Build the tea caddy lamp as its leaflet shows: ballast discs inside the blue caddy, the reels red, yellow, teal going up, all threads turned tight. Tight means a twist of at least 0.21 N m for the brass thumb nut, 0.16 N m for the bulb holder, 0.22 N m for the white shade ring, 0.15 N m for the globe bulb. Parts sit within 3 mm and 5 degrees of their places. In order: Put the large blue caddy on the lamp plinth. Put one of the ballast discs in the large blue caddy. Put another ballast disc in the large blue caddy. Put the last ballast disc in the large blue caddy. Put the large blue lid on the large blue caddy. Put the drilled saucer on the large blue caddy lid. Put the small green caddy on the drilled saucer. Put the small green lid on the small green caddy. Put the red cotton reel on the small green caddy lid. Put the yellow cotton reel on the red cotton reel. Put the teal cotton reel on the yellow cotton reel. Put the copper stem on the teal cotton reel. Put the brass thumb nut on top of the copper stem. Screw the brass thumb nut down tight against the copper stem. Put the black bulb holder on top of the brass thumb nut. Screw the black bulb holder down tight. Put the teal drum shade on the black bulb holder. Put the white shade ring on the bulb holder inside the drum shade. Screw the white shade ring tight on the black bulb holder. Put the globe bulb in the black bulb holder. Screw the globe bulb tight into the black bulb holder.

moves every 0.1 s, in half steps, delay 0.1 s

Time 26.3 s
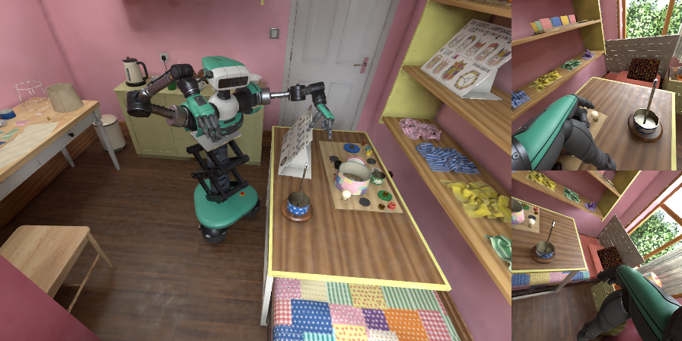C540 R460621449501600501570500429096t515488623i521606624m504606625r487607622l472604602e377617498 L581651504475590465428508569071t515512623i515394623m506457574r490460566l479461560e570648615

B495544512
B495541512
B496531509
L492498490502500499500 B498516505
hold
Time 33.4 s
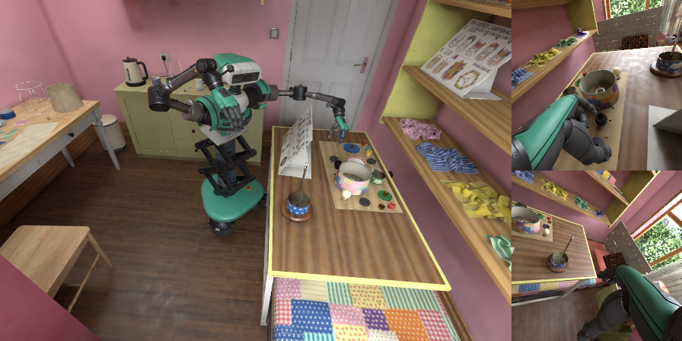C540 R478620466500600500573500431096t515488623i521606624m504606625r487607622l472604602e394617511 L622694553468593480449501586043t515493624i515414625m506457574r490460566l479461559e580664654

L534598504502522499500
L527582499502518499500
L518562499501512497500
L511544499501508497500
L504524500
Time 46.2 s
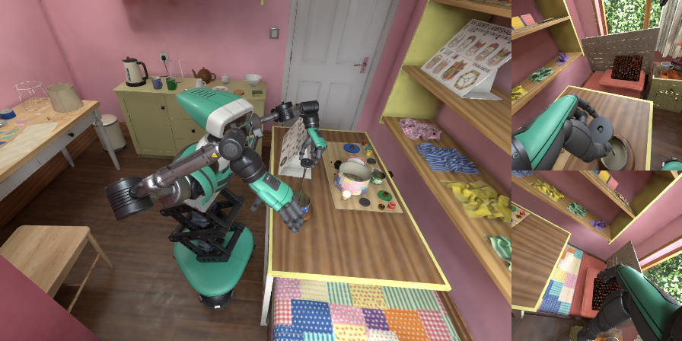C540 R516620349500600500593500464096t515488623i521606624m504606625r487607622l472604602e421617359 L558653449473593477436500577033t516486625i515423626m506455562r490457556l478458551e544649553

L498572501
L498588501
L498602501
L498608501
L498612501
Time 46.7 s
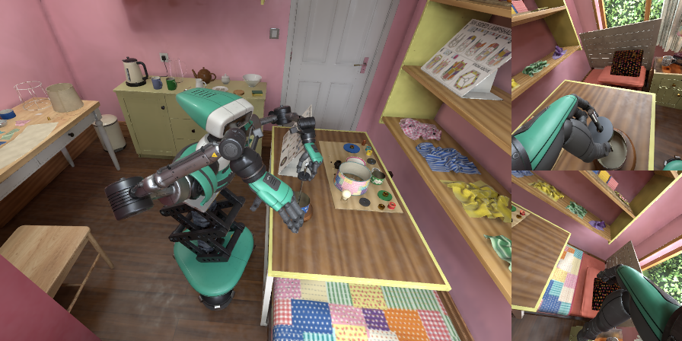C540 R516620349500600500593500464096t515488623i521606624m504606625r487607622l472604602e421617359 L558674449473593477436500577033t516487625i515423626m506455562r490457556l478458551e542657558

L498612501
L498612501
L498608501
L498594501
L498572501
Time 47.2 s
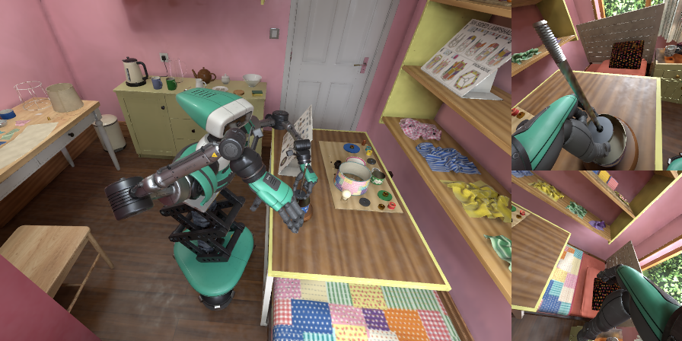C540 R516620349500600500593500464096t515488623i521606624m504606625r487607622l472604602e421617359 L558702449473593477436500577033t516486625i515423626m506455562r490457556l478458551e539667562

L498546501
L498528501
L498512501
hold
hold
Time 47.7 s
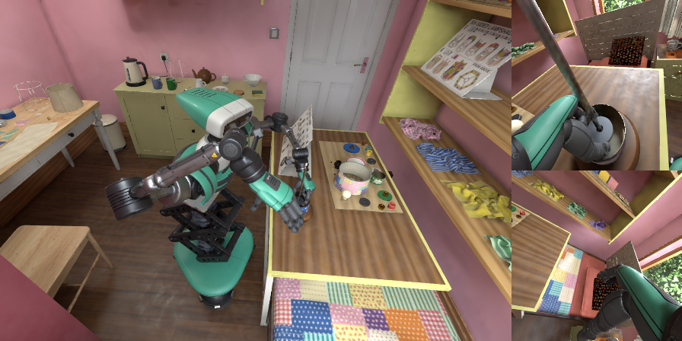C540 R516620349500600500593500464096t515488623i521606624m504606625r487607622l472604602e421617359 L558711449473593477436500577032t516486625i515422626m506455562r490457556l478458551e538671563

L500498500t500492499i501509499
Lt500498500i500503500
Lt500501500i500499500
Lt500501500i500498500
Lt500502500i500498500
Lt500506500i500493500m500501505r500501502l500500502
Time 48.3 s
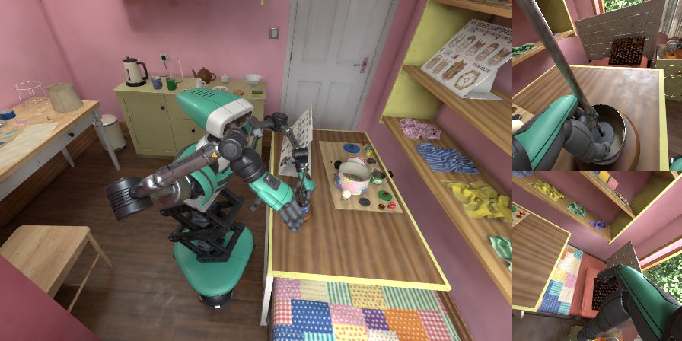C540 R515620349500600500593500464096t515488623i521606624m504606625r487607622l472604602e421617359 L558711449473593477436500577034t516487625i515421626m506455562r490457556l478458551e538671563

Li500492500m500501506r500502506l501502505
Lt499504500m500500506r500501505l501503505
Lt499504500m500500506r500503505l501502505
Lm500501505r500502504l500500503
L501494502t498505499i499496499m500501505l500500502
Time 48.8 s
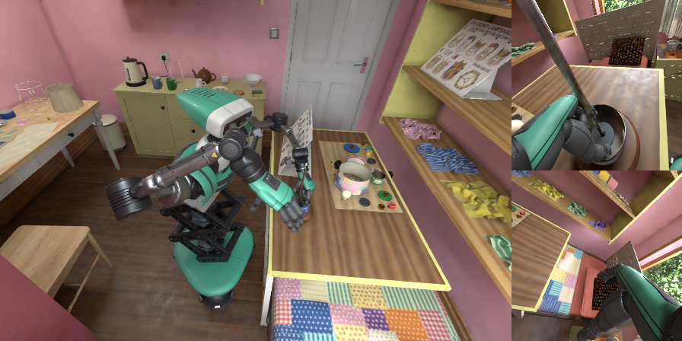C540 R515620349500600500593500464096t515488623i521606624m504606625r487607622l472604602e421617359 L558711449473593477436500577039t516490625i515416626m506456571r490460562l479461557e538671563

L507474505t498506499i499495499r500500502l500500502
L519448510
L538426515500498500500r500499501
L553412514t500499500i501500500r500499501
L563398506501498502500t501498500i501502500e518468479
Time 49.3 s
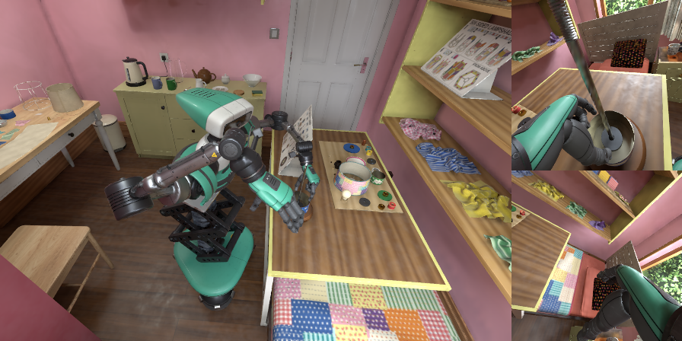C540 R515620349500600500593500464096t515488623i521606624m504606625r487607622l472604602e421617359 L563700451473593477435500576047t514496624i514411625m506456574r490460565l478461559e538668563

L567390493500496500500i500502500e526466465
L566386479e534464449
L561388471500496500500e538464436
L557384462500496500500e536458428
L554384457500494500500e533450418
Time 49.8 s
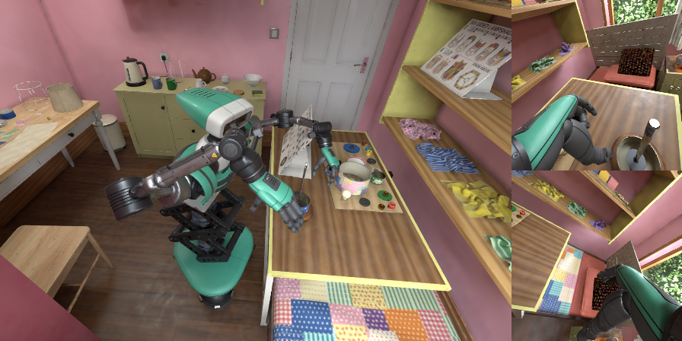C540 R516620349500600500593500464096t515488623i521606624m504606625r487607622l472604602e421618359 L579673448473593476433500575044t515494624i515413625m506456574r490460566l478461559e545660554

L551386451499494498500e526444415
L546390452499494498500
L538402454499494498500
L532416459
L524438469
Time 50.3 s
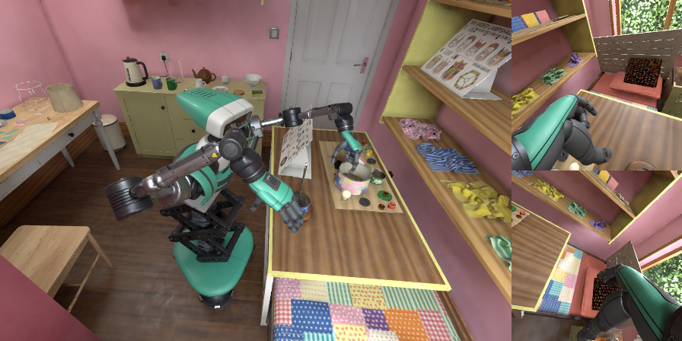C540 R516620349500600500593500464096t515488623i521606624m504606625r487607622l472604602e421618359 L590646436474593475430500572044t515494624i515413625m506456574r490460566l478461559e551647533

L515456478499498498500
L508476489
L503490496500498500500
hold
hold
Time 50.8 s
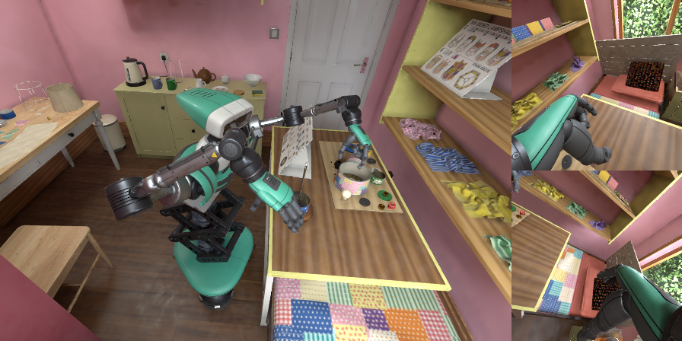C540 R516620349500600500593500464096t515488623i521606624m504606625r487607622l472604602e421617359 L593638432475593475429500571044t515494624i515413625m506456574r490460566l478461559e551640523

hold
B503498504
B510493513
B519487525
B527483535
B531481540
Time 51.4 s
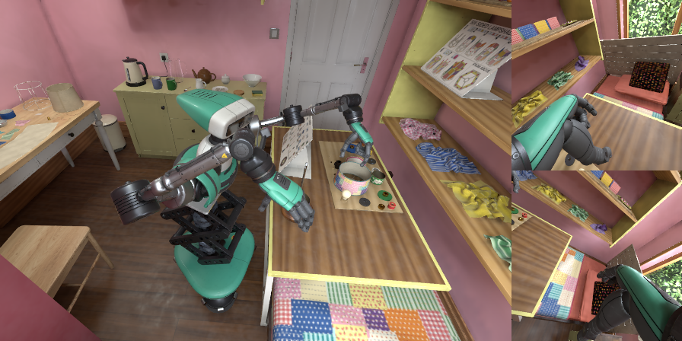C540 R524620348501600500595499468096t515488623i521606624m504606625r487607622l472604602e427618355 L597638435476593473426501567044t515494624i515413625m506456574r490460566l478461559e551640523

B530481539
B525484532
B516490521
hold
hold
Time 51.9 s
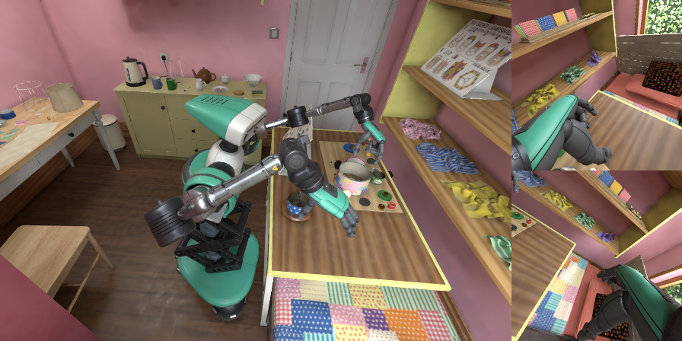C540 R547621346500600500598500478096t515488623i521606624m504606625r487607622l472604602e451617342 L611639440479593471419500559044t515494624i515413625m506456574r490460566l478461559e555640523

hold
hold
hold
hold
hold
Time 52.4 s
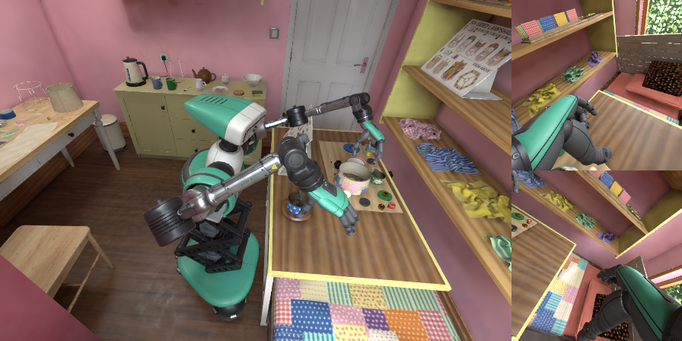C540 R547620346500600500598500478096t515488623i521606624m504606625r487607622l472604602e451618342 L610638440479593471419500559044t515494624i515413625m506456574r490460566l478461559e555640523

hold
hold
hold
L518496499500490500500
L534492500500476500500
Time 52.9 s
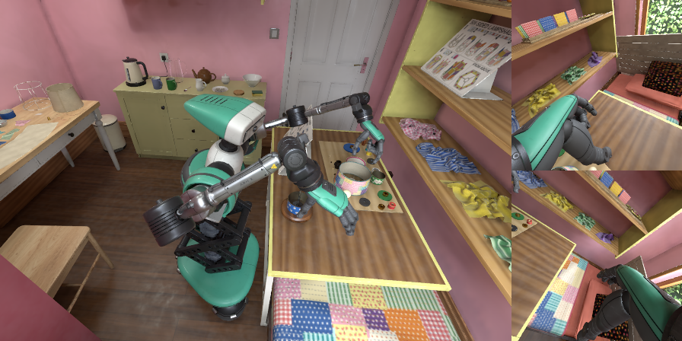C540 R546620346500600500598500478096t515488623i521606624m504606625r487607622l472604602e451617342 L610638440479593471419500559044t515494624i515413625m506456574r490460566l478461559e555640523

L546492500500464500500
L549496498500456500500
L550506495500450500500
L545516496502446499500
L538526495502442499500
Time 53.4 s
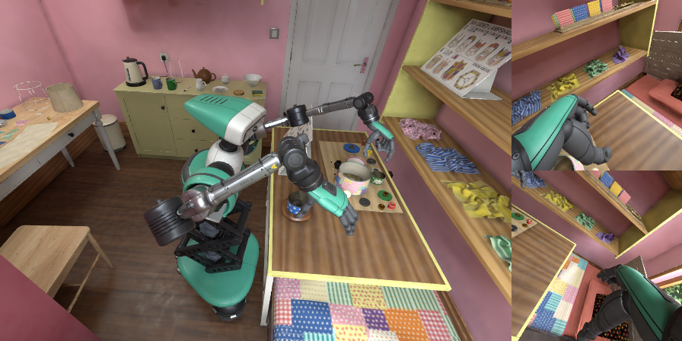C540 R546620346500600500598500478096t515488623i521606624m504606625r487607622l472604602e451617342 L622638440489593465404500528044t515494624i515413625m506456574r490460566l478461559e554637519

L530534497502442499500e500490491
L523544496500442500500
L520552498502444499500
L515560499502444499500
L512568500502444499500
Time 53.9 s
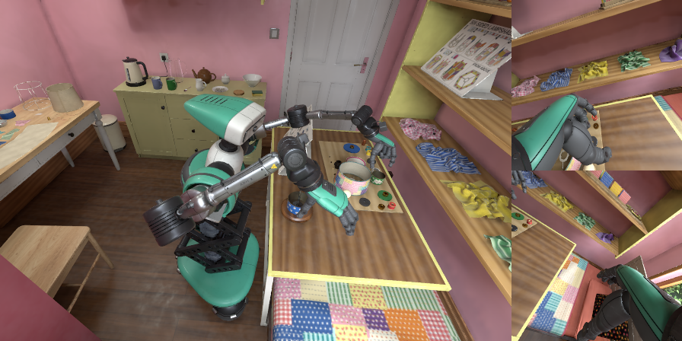C540 R546620346500600500598500478096t515488623i521606624m504606625r487607622l472604602e451617342 L630648439507593465402500479044t515494624i515413625m506456574r490460566l478461559e555636516

L509576504500442500500
L509582509500442500500
L510590515500442500500e508526468
L513598520501444502500e507528467
L518606529501444502500e505536468
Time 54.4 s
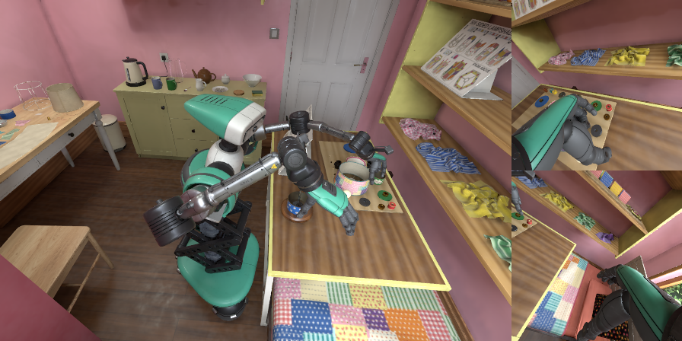C540 R546620346500600500598500478096t515488623i521606624m504606625r487607622l472604602e451617342 L634668441523593473424500435044t515494624i515413625m506456574r490460566l478461559e556641510

L523612538502446499500e507544467
L529612544502450499500
L531612547502454499500
L532610551500460500500
L532606551500464500500
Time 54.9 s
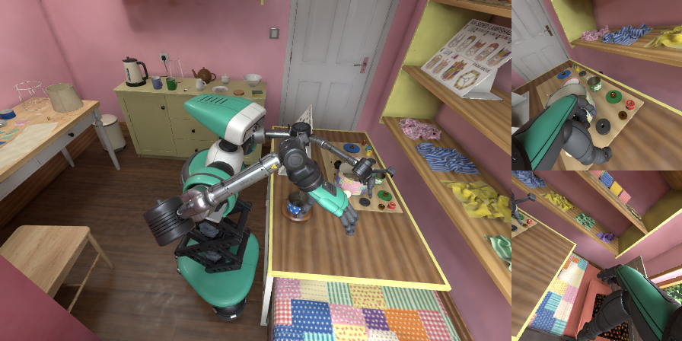C540 R546620346500600500598500478096t515488623i521606624m504606625r487607622l472604602e451617342 L641696452533593485459500409044t515494624i515413625m506456574r490460566l478461559e558653501

L529596548500472500500
L524582539502478499500
L518562529502486499500
L510546518500492500500
L505524509500496500500
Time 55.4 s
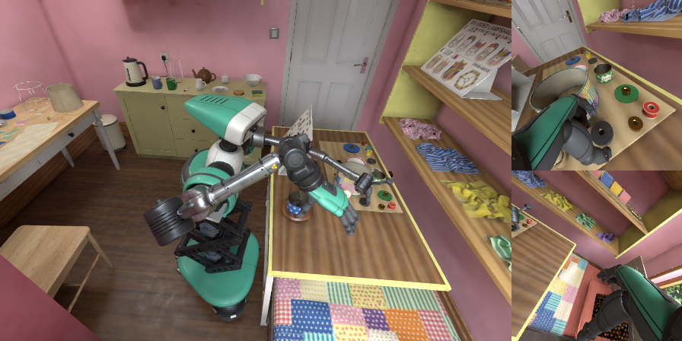C540 R546620346500600500598500478096t515488623i521606624m504606625r487607622l472604602e451617342 L647717462535593492478500403044t515494624i515413625m506456574r490460566l478461559e556665493

hold
hold
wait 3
Ri499500500m500493500r500499500
Ri497500500m500467494r500480501l501492504
Ri495500500m501444473r501448487l503463506
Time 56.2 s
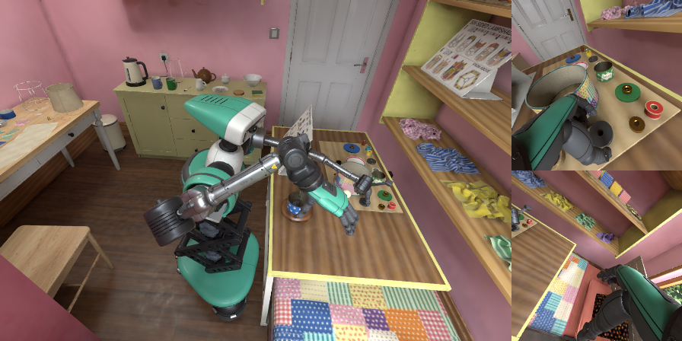C540 R546620346500600500598500478096t515488623i521606624m504605625r487607622l472604602e451617342 L648719463535593493479500402044t515494624i515413625m506456574r490460566l478461559e556666491

Ri495500500m502449457r502437457l507439486
Rm501471460r502457447l506446461
Rr502485460l505472455
Rr501499486l501496473
Rm501500495r500500498l500500491
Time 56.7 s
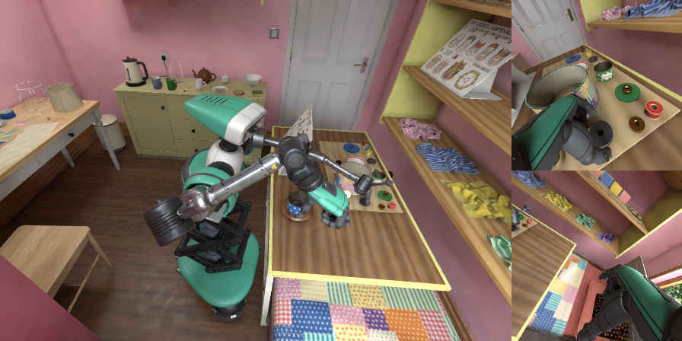C540 R546620346500600500598500478072t515488623i515605624m506544580r490540572l479538572e451617342 L648719463535593493479500402044t515494624i515413625m506456574r490460566l478461559e556666491

Rr500500498
Rl500500498
Rm500500499
Rr500500498l500500498
Rl500500498
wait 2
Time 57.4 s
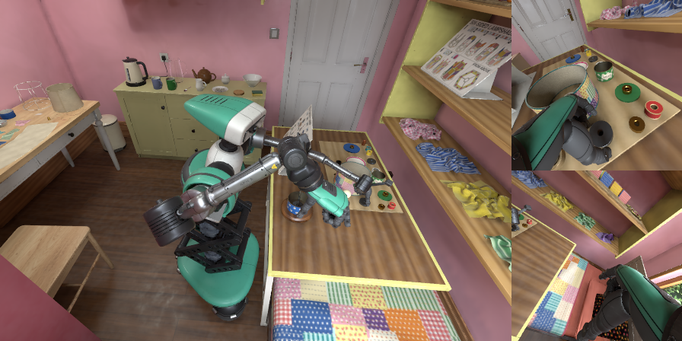C540 R546620346500600500598500478072t515488623i515605624m506544575r490540566l478539560e451617342 L648719463535593493479500402044t515494624i515413625m506456574r490460566l478461559e556666491

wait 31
L500474500
L500448500
L500418500e504454516
L495404503500502500500
L490386510501508502500
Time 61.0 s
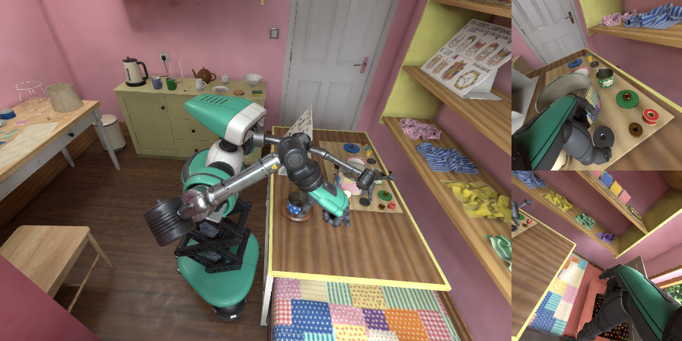C540 R546620346500600500598500478072t515488623i515605624m506544575r490540566l478539560e451617342 L648708463535593492478500402044t515494624i515413625m506456574r490460566l478461559e557662493

L483382519499516503500
L470384533500524504500
L455392543500532504500e497442616
L445400553501540506500
L440408561503544505500
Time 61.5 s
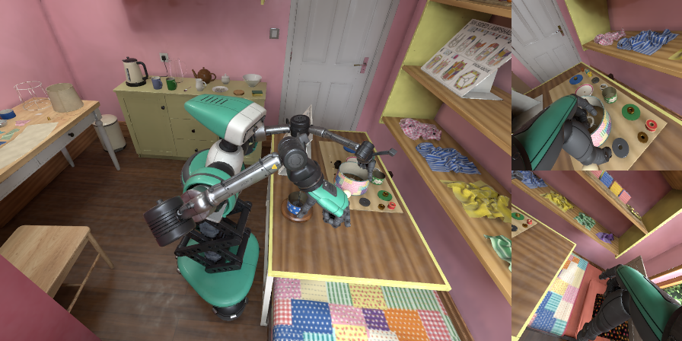C540 R546620346500600500598500478072t515488623i515605624m506544575r490540566l478539560e451618342 L640680469531594487461500408044t515494624i515413625m506456574r490460566l478461559e558648512

L432418567503548505500
L427426570504550507500
L423438576504550507500
L420446578504550507500e437498614
L417456582504550507500e426506609
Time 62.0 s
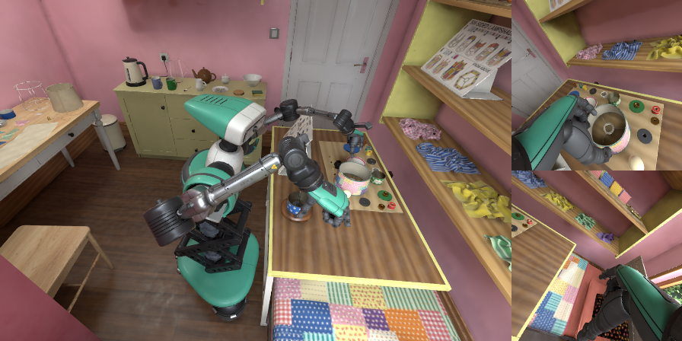C540 R546620346500600500598500478072t515488623i515605624m506544575r490540566l478539560e451618342 L622662486520596480427501431044t515494624i515413625m506456574r490460566l478461559e548642543

L414462584505548504500e421512601
L412474585505548504500e415528595
L414474584505548504500e409528584
L413482587505548504500
L411484588506548503500
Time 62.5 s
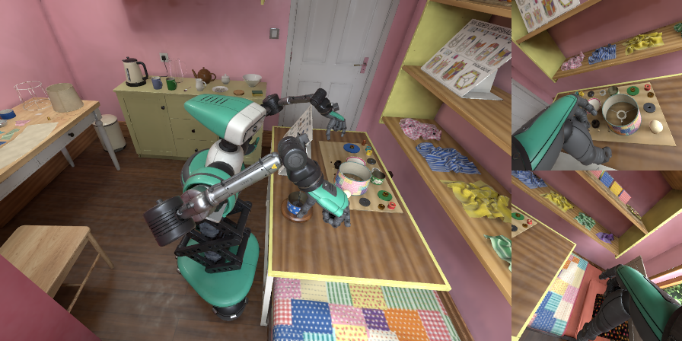C540 R546620346500600500598500478072t515488623i515605624m506544575r490540566l478539560e451617342 L600654506509597478406501466044t515494624i515413625m506456574r490460566l478461559e527646568

L410488586506546503500
L412492585505544502500
L421496576504540503500
L434498566504534503500
L450500550504526503500
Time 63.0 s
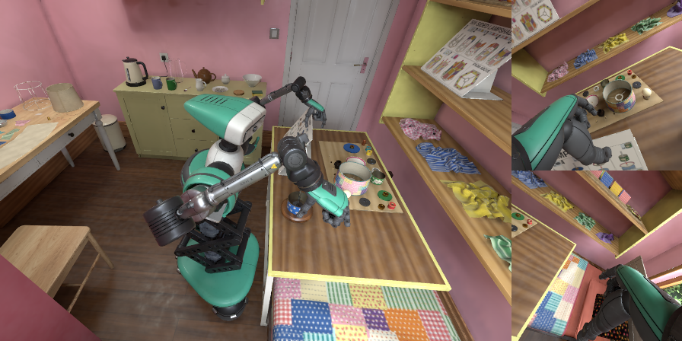C540 R546620346500600500598500478072t515488623i515605624m506544575r490540566l478539560e451618342 L578652526500598481400501502044t515494624i515413625m506456574r490460566l478461559e503656580

L465500535503518501500
L481500520501510502500
hold
hold
hold
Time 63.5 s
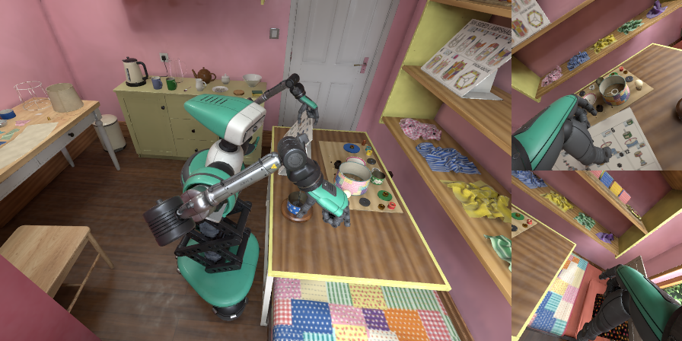C540 R546620346500600500598500478072t515488623i515605624m506544575r490540566l478539560e451618342 L572652533498598483401500513044t515494624i515413625m506456574r490460566l478461559e495659582

hold
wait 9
B500501502
B500503510
B500508523
L499500503 B500513539
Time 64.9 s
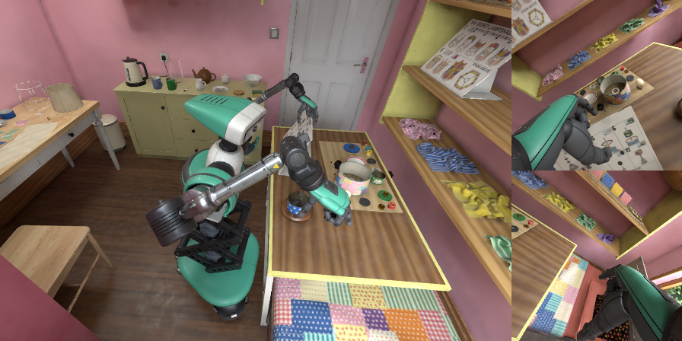C540 R548620348500600500598500480072t515488623i515605624m506544575r490540566l478539560e453618342 L571652535498599483401500511044t515494624i515413625m506456574r490460566l478461559e494659583

B499518553
B499522565
B499525573
B499526578
B498526579
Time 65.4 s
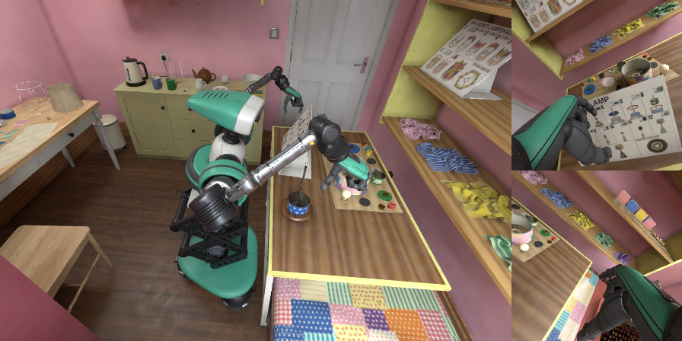C540 R570620380500600500600500500072t515488623i515605624m506544575r490540566l478539560e476618353 L554652568501599483400500491044t515494624i515413625m506456574r490460566l478461559e472659597

B498526577
B498524572
B499522564
B500518553
B500513538
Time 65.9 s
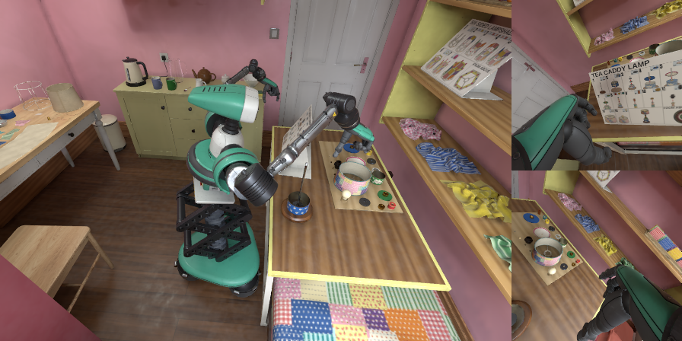C540 R587620423500600500597500525072t515488623i515605624m506544575r490540566l478539560e503617374 L525652601506598483406500467044t515494624i515413625m506456574r490460566l478461559e437659609

B500507523
hold
hold
hold
hold
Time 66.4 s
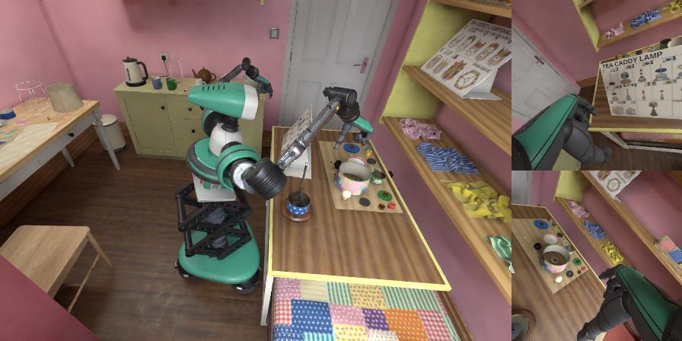C540 R590620433500600500595500530072t515488623i515605624m506544575r490540566l478539560e510617381 L518652607507598484408500461044t515494624i515413625m506456574r490460566l478461559e427659611

hold
hold
hold
hold
hold
